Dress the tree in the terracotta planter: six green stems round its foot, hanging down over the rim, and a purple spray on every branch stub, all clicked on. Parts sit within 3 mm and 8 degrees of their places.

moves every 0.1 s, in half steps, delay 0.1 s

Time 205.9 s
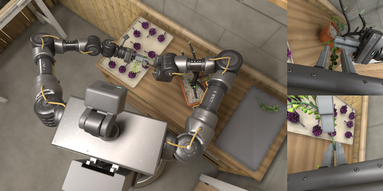C574 R506763379484571568518434573007e578694337 L496759378593534485515428432028e372715377

hold
L500500500500500500493
hold
L500498500500500500494
hold
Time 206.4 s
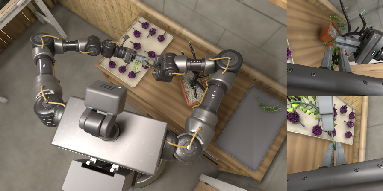C574 R506762379484571568518434573007e578694337 L496760378593534485515428432016e372715377

L500498500500502500494
hold
hold
L500498497499500498500
hold
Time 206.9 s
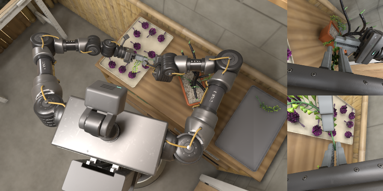C574 R506762379484571568518434573007e578694337 L496760378593534485515429432016e372715377

hold
hold
R500500500500500500520
hold
hold
L500500500
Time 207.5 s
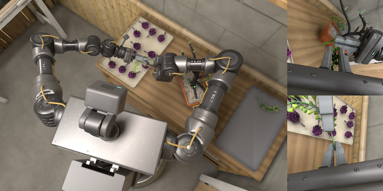C574 R506762378484571568518434573007e578694337 L496759378593534485515428432016e372715377

hold
R500500500
R502490490500498500500
R508470472500496497500
R513456463498488494500 L502502496504500502500
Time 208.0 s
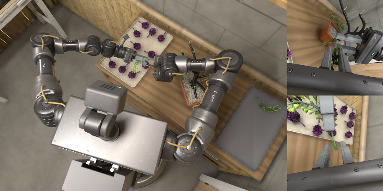C574 R507761378483571568517434573027e578694337 L496759378593534484515428432016e372715377

R513458468495476488500e527450480 L505502491514500504500
R515466480493466485500 L519508476522500508500
R515472487492462484500 L542514457530500511500
R516474492493460485509 L564520439536500512500
R515476493494460484500 L576524429539502512500
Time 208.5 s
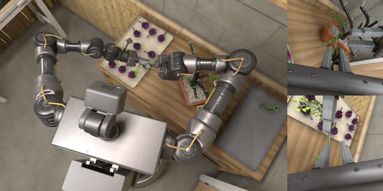C574 R510753372476576560493437577027e585684332 L501761372591540490518440422016e375715378

R516478494494460484500 L580526428539502512500e602520516
R516478494494462484500 L580526430540502511500e611520511
R519478495494462484500 L575526434540500511500
R519478495494462484500 L573526434540500511500
R519476495494462484500 L568522438537498510500
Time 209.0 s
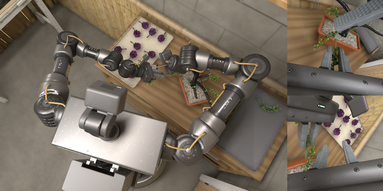C574 R514747370470583547460444573036e594680325 L520768356587550504521471407016e399720381

R519476495496462483500 L562520443536498509500
R520476493496460483500 L554520452532498507500
R520478493496460483500 L547518463526498507500
R522476495496462485500 L536514475518498506500e561510483
R523478494496462485500
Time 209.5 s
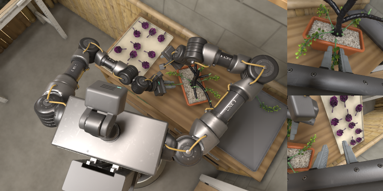C574 R519742369468589534432454557036e596675322 L533772344583552519523498403016e423728377

R525476492496462485500 L505502496503500500500
R525476492496462483500e495462494
R523476494496462483500
R526478494496462483500
R528478493497460484500
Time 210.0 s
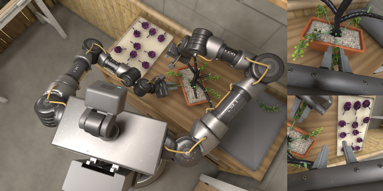C574 R525736367472594521412466533036e596667320 L535773343583552520524500403016e427728375

R529478491497460484500
R528478493497460484500
R529478491497462484500e485454494
R530478493497462484500e482444491
R532478491497462484500e481444490
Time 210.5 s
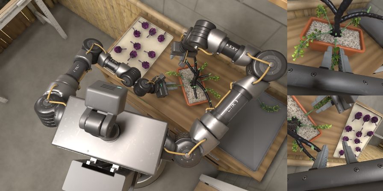C574 R531732366478597512403477506036e594659319 L535773343583553520523500403016e427728375

R532480491497462484500e478444490
R532482491497460484500e478450490
R535484492497460484500e479456491
R535486489497460484500e481458490
R535488489498462486500e480456488
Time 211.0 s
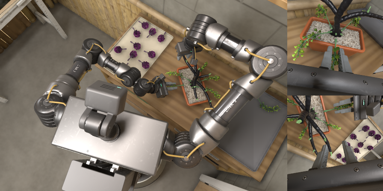C574 R540727363489599503405491471036e589647316 L535773343583552520523500403016e427728375

R534492490498464486500
R531500490497468487500
R528510493498474488500
R519514495499482493500
R510508497
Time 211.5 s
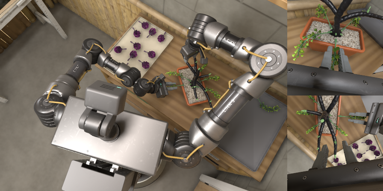C574 R547727361499600500415500447036e586640315 L535773343583553520523500403016e427728375

hold
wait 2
R498500501
hold
hold
R498500501
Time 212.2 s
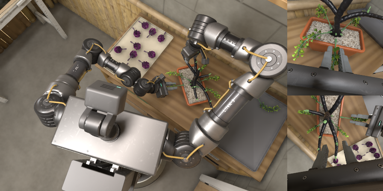C574 R548727361500600500416500445036e586641315 L535773343583553520523500403016e427728375

hold
hold
hold
R499528498
R500554497499498498500 L502500499
R500568497 L510506502
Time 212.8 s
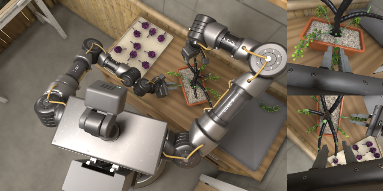C574 R548728361500600500416500445036e586641315 L535773343583552520523500403016e427728375

R500560500 L521512506
R500552500 L525514508501498502500
R500542500 L525510505
R502532499 L519508505
R500526500e502514506 L517506504
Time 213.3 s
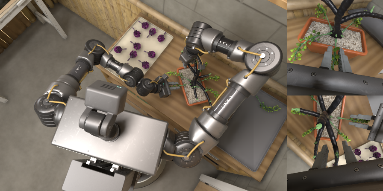C574 R548742361501600499417500444036e587650320 L539775344582553521524501403016e430729374

R499516498e500504503 L510504502
hold
hold
R500498500500500500464
hold
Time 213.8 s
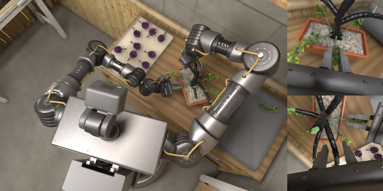C574 R548746361500600500417500444036e587652321 L541776345582553521524501403016e432729373

hold
hold
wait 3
R499504498
R499508498
R499510498
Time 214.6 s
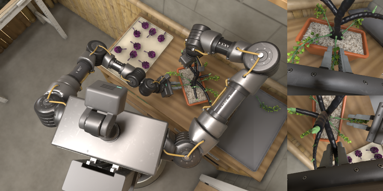C574 R548746361501600500417500444013e587652321 L541776345582553521524501403016e432729373

hold
hold
L501502502
L507502502
L510504502497500500500
L513504503
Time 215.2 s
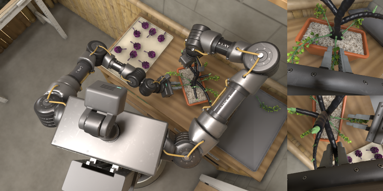C574 R548746361501600500417501444013e587652321 L542777345582553521524501403016e432730373

L511506504
L511504504
L511504504
L513506503
L513506503
